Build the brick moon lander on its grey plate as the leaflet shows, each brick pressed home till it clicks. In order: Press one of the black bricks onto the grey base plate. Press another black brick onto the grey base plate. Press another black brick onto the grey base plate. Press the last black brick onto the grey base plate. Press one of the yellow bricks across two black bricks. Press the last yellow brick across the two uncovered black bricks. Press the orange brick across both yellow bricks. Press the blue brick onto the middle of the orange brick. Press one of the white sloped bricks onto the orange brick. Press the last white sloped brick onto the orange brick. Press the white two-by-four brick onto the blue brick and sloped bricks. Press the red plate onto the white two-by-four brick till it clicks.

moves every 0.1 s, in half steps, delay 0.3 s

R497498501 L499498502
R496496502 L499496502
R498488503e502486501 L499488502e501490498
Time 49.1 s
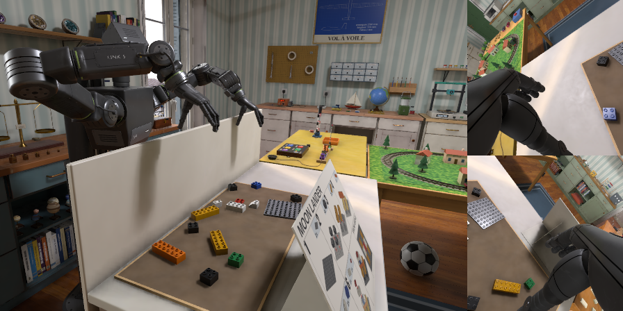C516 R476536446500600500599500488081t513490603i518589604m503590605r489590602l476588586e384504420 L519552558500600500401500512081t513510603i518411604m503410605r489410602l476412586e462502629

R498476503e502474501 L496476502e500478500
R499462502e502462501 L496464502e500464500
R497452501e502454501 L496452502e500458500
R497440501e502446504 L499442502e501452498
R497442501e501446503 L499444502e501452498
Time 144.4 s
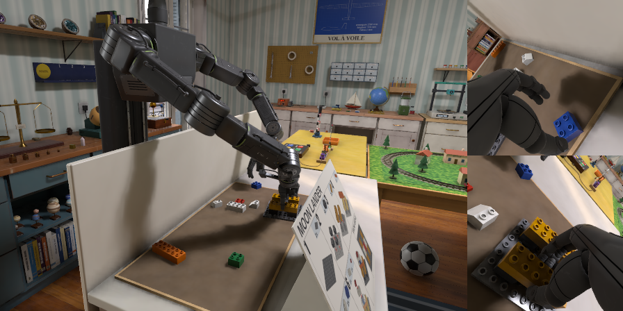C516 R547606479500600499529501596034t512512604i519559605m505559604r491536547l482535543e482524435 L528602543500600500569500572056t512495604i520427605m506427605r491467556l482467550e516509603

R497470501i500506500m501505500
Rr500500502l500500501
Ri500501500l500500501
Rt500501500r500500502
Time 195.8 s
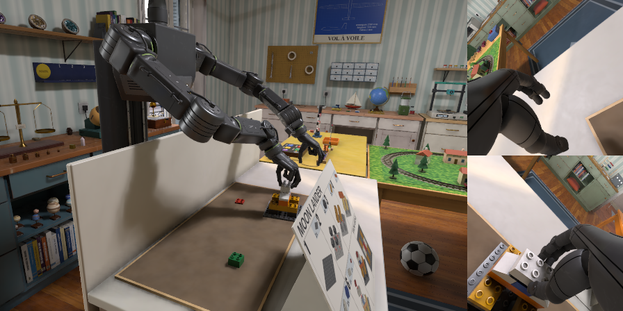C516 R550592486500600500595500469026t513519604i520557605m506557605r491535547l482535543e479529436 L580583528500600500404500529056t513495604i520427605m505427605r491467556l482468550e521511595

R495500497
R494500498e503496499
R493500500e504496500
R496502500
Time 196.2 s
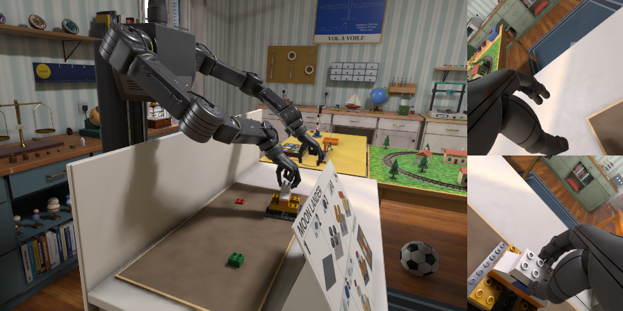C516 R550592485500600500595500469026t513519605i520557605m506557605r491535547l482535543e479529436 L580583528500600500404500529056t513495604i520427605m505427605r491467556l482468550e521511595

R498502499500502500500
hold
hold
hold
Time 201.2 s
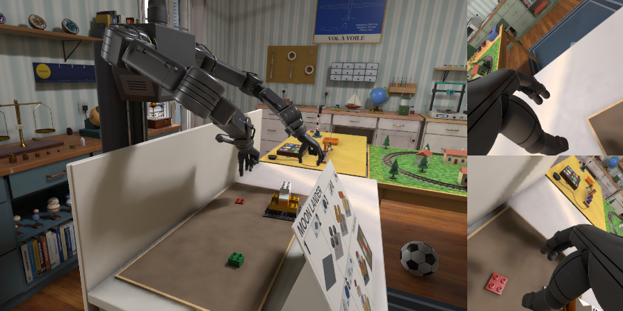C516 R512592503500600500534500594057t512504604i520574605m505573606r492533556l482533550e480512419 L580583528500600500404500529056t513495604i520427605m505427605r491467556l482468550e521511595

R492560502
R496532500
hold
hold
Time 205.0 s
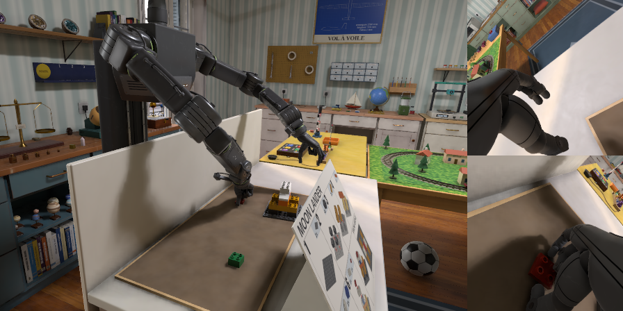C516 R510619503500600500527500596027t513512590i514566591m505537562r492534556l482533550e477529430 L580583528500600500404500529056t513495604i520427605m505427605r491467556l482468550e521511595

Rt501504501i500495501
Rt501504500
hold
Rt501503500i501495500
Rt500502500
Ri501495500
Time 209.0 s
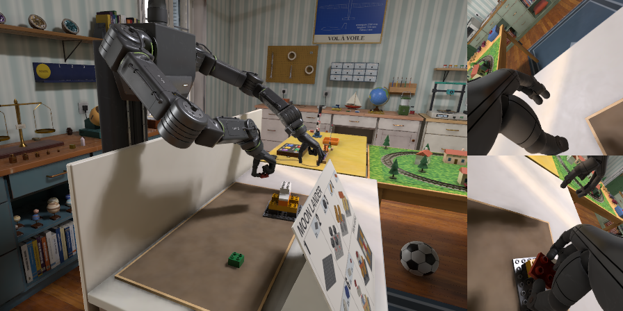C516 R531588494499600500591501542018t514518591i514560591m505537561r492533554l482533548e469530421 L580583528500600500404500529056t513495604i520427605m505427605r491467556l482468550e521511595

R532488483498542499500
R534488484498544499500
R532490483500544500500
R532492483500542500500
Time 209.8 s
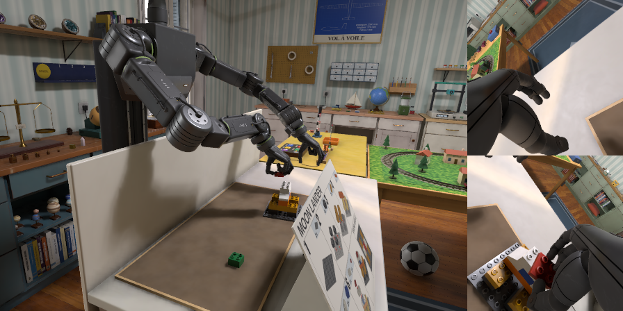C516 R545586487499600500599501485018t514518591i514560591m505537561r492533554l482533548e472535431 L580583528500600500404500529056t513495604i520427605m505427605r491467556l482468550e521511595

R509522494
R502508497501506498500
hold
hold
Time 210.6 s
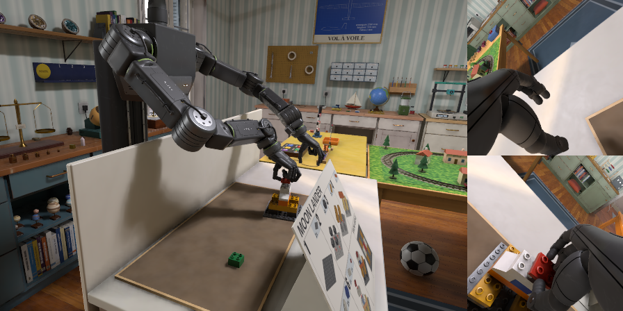C516 R549590486500600500596500471018t514518591i514560591m505537561r492533554l482533548e474536437 L580583528500600500404500529056t513495604i520427605m505427605r491467556l482468550e521511595

R498510499
R499506502
R499502502
R500500500
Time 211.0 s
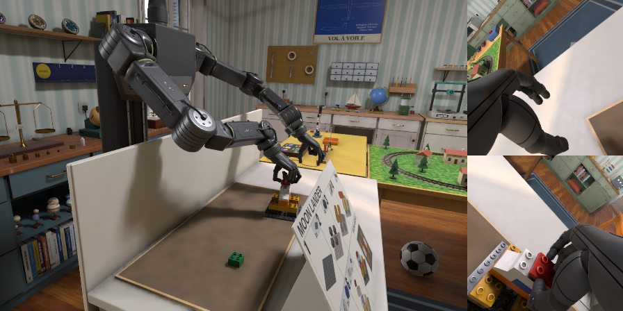C516 R549592486500600500596500471018t514518591i514560591m505537561r492533554l482533548e474536438 L580583528500600500404500529056t513495604i520427605m505427605r491467556l482468550e521511595

R500500496
R497500493
R494500494
R491500499
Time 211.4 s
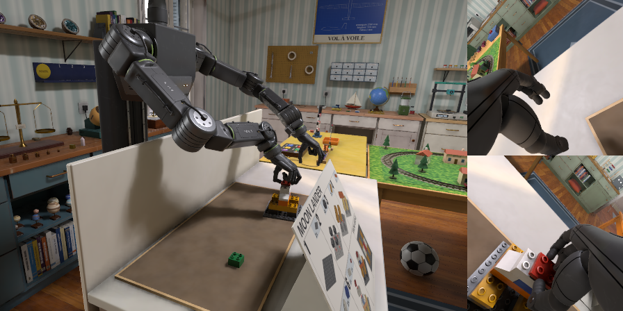C516 R549593486500600500596500471018t514518591i514560591m505537561r492533554l482533548e474537438 L580583528500600500404500529056t513495604i520427605m505427605r491467556l482468550e521511595

R493500503
R496500502
R500498500
hold
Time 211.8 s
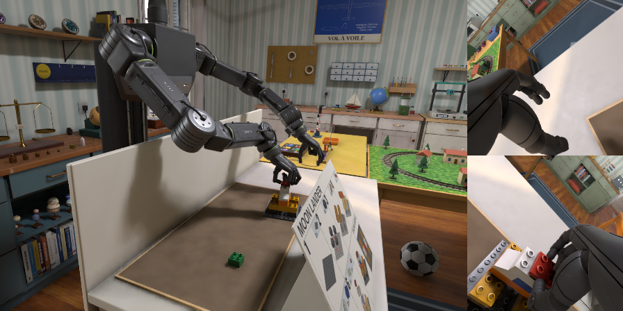C516 R548593486500600500596500471018t514518591i514561591m505537561r492533554l482533548e473537438 L580583528500600500404500529056t513495604i520427605m505427605r491467556l482468550e521511595

hold
hold
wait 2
Rt500499500i500501500
Rt500498500i500502500
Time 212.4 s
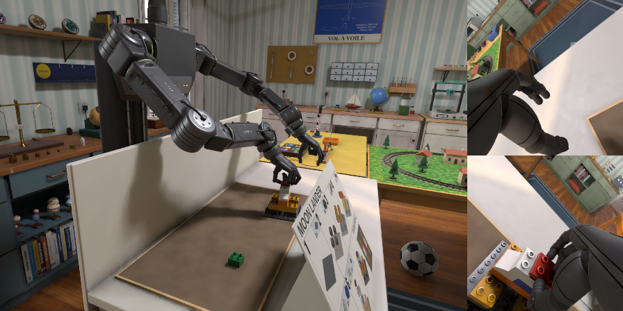C516 R549593486500600500596500471020t514517591i514561591m505537561r492533554l482533548e474537438 L580583528500600500404500529056t513495604i520427605m505427605r491467556l482468550e521511595

Rt500497500i500503500
Rt500497500i500503500
Rm500500501r500500501l500500501
hold
R498496499m500500501
R498494499l501500501
R498490499
R497484498
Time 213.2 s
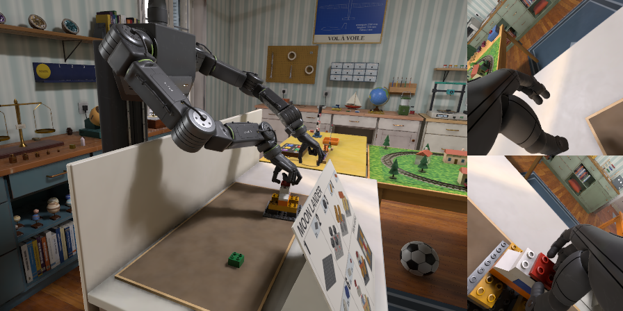C516 R549593486500600500596500471024t514514591i514564591m505537562r492533555l482533549e474537438 L580583528500600500404500529056t513495604i520427605m505427605r491467556l482468550e521511595

R496480500
R496476500i500501500
R497480498
hold
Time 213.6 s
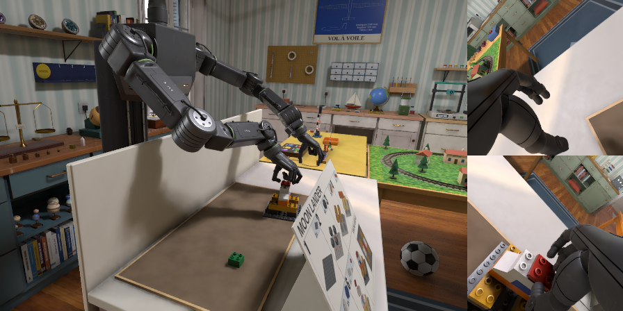C516 R549590486500600500596500471024t514514591i514564591m505537562r492533555l482533550e474536437 L580583528500600500404500529056t513495604i520427605m505427605r491467556l482468550e521511595

R498494499
hold
hold
hold
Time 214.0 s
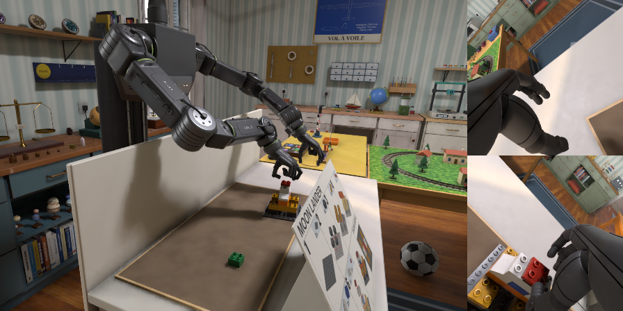C516 R549588486500600500596500471024t514514591i514565591m505537562r492533555l482533550e474536437 L580583528500600500404500529056t513495604i520427605m505427605r491467556l482468550e521511595

Rt500505500i500495500
hold
Ri500495500
Ri500495500
Ri500495500
Rt501502500i501495500
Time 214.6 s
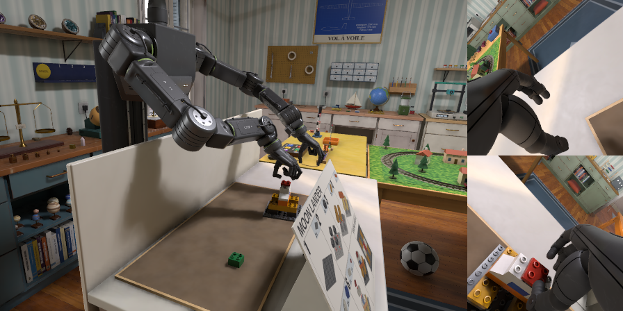C516 R549588486500600500596500471018t514518591i514561591m505537562r492533555l482533550e474536437 L580583528500600500404500529056t513495604i520427605m505427605r491467556l482468550e521511595

Rt501503500i501495500
Rt501504500i501495500
Rt500504500i500495500
Rt500504500i500495500
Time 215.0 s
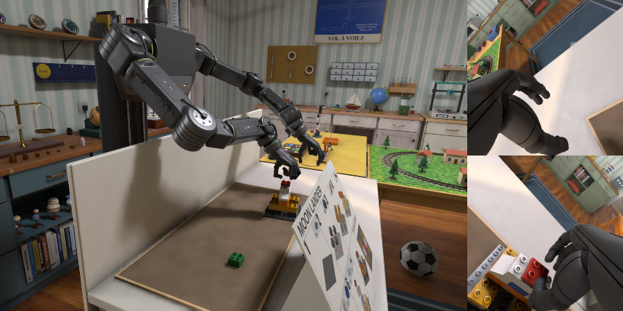C516 R549588486500600500596500471012t514521591i515554591m505537562r492533555l482533550e474536437 L580583528500600500404500529056t513495604i520427605m505427605r491467556l482468550e521511595

Rt500503500i500495501
Rt500503500i501495500
Rt500503500i501495500
Rt500503499i501495499
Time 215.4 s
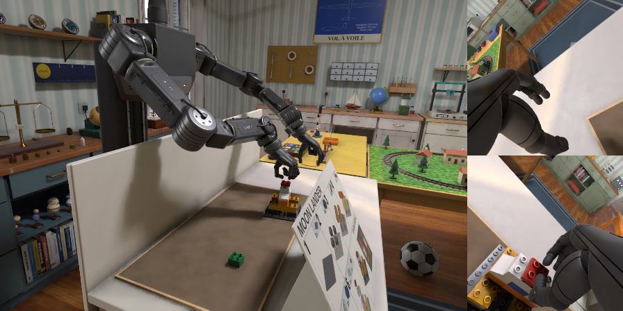C516 R549588486500600500596500471006t515525591i515549592m505537562r492533555l482533550e474536437 L580583528500600500404500529056t513495604i520427605m505427605r491467556l482468550e521511595

Rt500504500
Rt500505500
R497502498
R497508498t500505500
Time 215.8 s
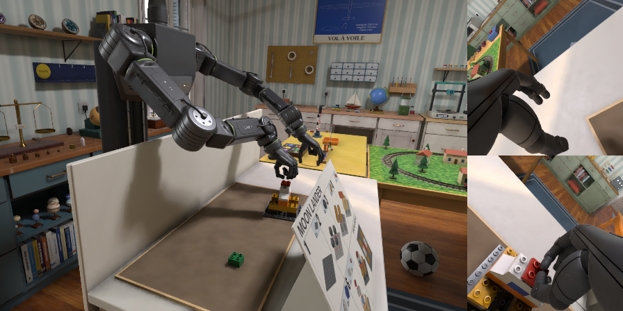C516 R549588486500600500596500471000t515528590i516543592m505537562r492533555l482533550e474536437 L580583528500600500404500529056t513495604i520427605m505427605r491467556l482468550e521511595

R495514497t500505500
R497514498t500501499
R497512498t500502498i500497498m500500499r500500499l500500499
R496512500m500500497r500500498l500500498
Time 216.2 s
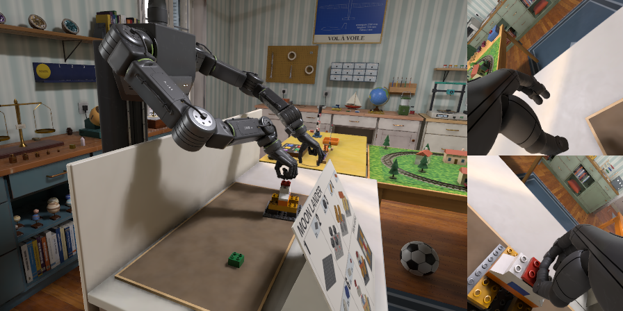C516 R549589485500600500596500471000t514533591i516543592m505537562r492533555l482533550e474536437 L580583528500600500404500529056t513495604i520427605m505427605r491467556l482468550e521511595

R496514500t501508495i501492495
R497516498t503513492i503488492m500500497r500500497l500500498
R498516499t503515491i503486490m500500497l501500498
R498518499r500500498e502498504
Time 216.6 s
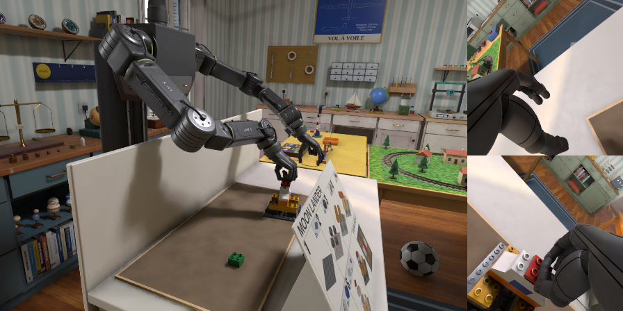C516 R548591485500600500596500471000t514534590i516542591m505537560r492533554l482533549e473537437 L580583528500600500404500529056t513495604i520427605m505427605r491467556l482468550e521511595

R498520499m500500497r500500498l501501498e503500502
Rr500500498l500500498e501502503
R498516499m500500498r500500498l500500498
R498512499m500500498r500501498l500500498
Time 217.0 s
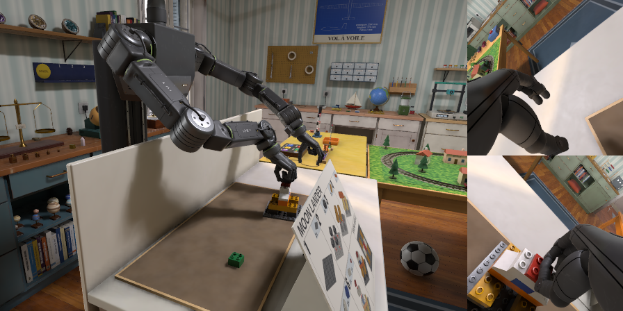C516 R548591485500600500596500471000t514534589i516542590m505537557r492533551l483533546e474536437 L579583528500600500404500529056t513495604i520427605m505427605r491467556l482468550e521511595

R498506499i503487491m500501498l500501499
R498498499t503513493i503488492m500501498r500501498l500501499
R498490499t502508496i502493496m500500498r500501498l500501498
R498478499t501502499i501498499m500500498
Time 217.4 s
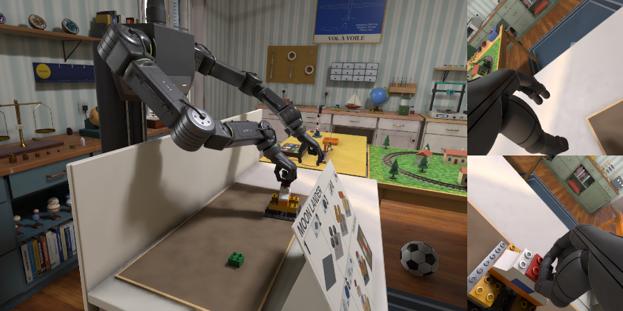C516 R548591485500600500596500471000t514534589i516542590m506537554r492534549l482533544e474536437 L579583528500600500404500529056t513495604i520427605m505427605r491467556l482468550e521511595

R496464500t501503499i501497499m500501500r499501500l500501500
R496456500t502509495i502492495m500500502l500500501
R496462500t503515491i502487490
R498478499t503516491i503487490r500501500
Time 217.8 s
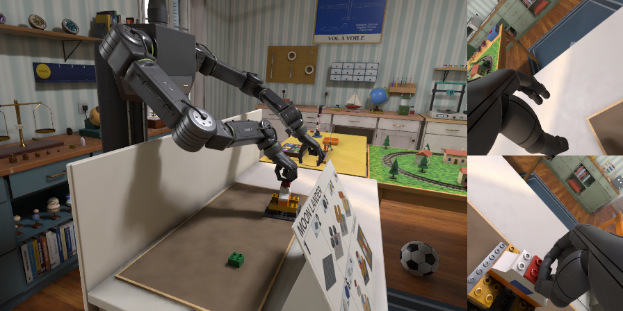C516 R549588485500600500596500471000t514533590i517542591m506538552r492535547l482535542e474536436 L580583528500600500404500528056t513495604i520427605m505427605r491467556l482468550e521511595

hold
Rm500500499l500501500
Rt503513491i503488491m500501498r500501499l500501499
Rt502508495i502493495r500501498l500501498
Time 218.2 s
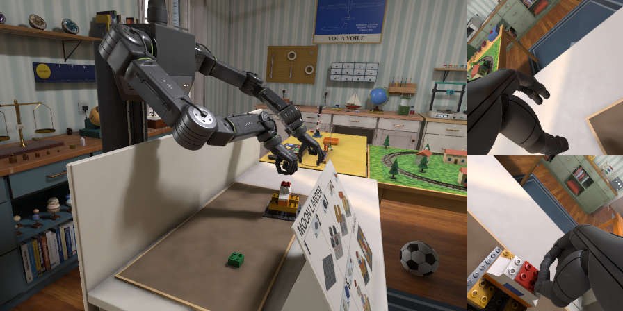C516 R549584485500600500596500471000t514534590i516542591m506537554r491536547l482534543e475534435 L580583528500600500404500528056t513495604i520427605m505427605r491467556l482468550e521511595

R496492500t501504497i501496497m500500499r500500499l500500499
R497480498t500490505i499511505m500500503r500498502l500500502e510484492
R491462492t498473508i497529508m500499508r500497507l501499505e516466475
R483444482t497469508i497529507m500499507r500498508l501498505e519448455
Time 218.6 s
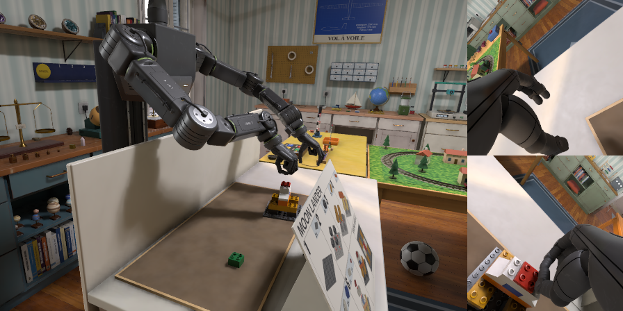C516 R549583485500600500596500471000t514534590i516542591m506538552r492537546l481536542e475534435 L580583528500600500404500529056t513495604i520427605m505427605r491467556l482468550e521511595

R464440463t499478503i498524503m500500505e511436434
R447450445t500489500m500500504r500500503e496430417
R434462432t501496500l500500501e483430411
R433474431r500500501l500500501e476432416
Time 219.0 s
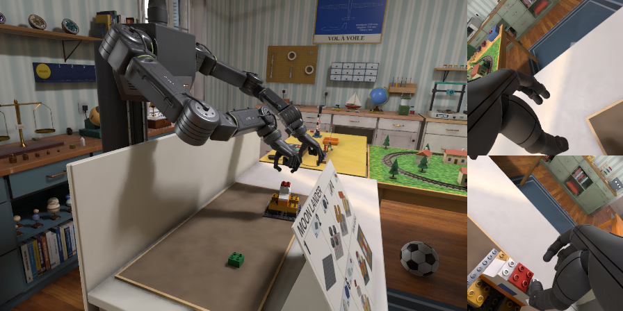C516 R547576484500600500596500471033t512508599i513569599m506537559r492534553l482534547e477526428 L580583528500600500404500529056t513495604i520427605m505427605r491467556l482468550e521511595

R442480439l500500501e478436431
R455488455t500501500i500499500l500500501e485444450
R472492470l500500501e492460471
R485496486l500500501e497478486
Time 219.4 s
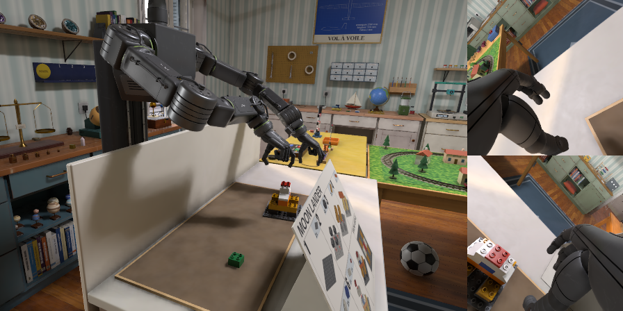C516 R536570472501600500596499471044t513501599i513577599m506537562r492534555l482533548e474514413 L580583528500600500404500529056t513495604i520427605m505427605r491467556l482468550e520511595

hold
hold
hold
hold
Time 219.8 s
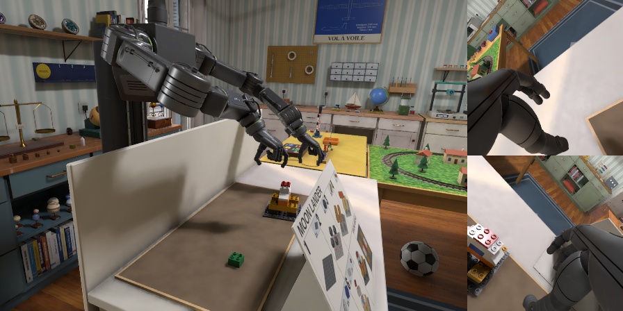C516 R532569467500600500596500471042t513502599i513576599m506537562r492534555l482533549e472509409 L580583528500600500404500529056t513495604i520427605m505427605r491467556l482468550e521511595

hold
hold
hold
hold
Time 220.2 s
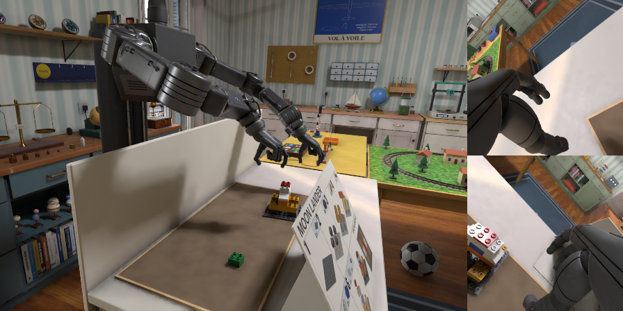C516 R532569467500600500596500471042t512502599i513576599m506537562r492534555l482533549e472509409 L580583528500600500404500529056t513495604i520427605m505427605r491467556l482468550e521511595

hold
hold
hold
hold
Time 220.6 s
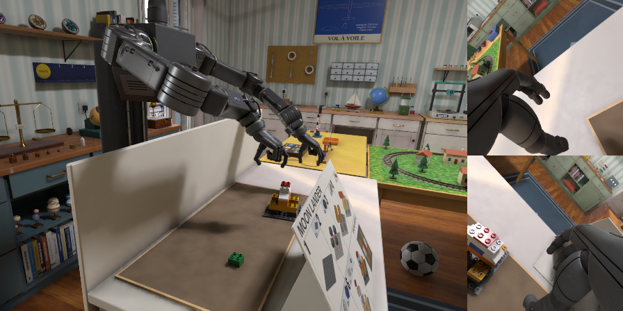C516 R532569467500600500596500471042t512502599i513576599m506537562r492534555l482533549e472509409 L580583528500600500404500529056t513495604i520427605m505427605r491467556l482468550e521511595

done
